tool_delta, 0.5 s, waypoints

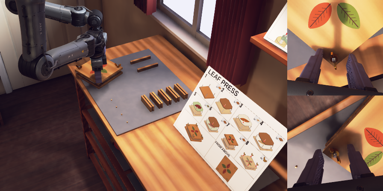R -212 958 1252, 0 100 -1, -19 1 98, 46. L -229 957 1442, 0 100 0, -100 0 10, 46. Base. Camera 1024, 0 65 76, 100 -1 0

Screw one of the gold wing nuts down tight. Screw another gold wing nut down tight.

R500501500499501495454 L499500500501500496454 B500500500
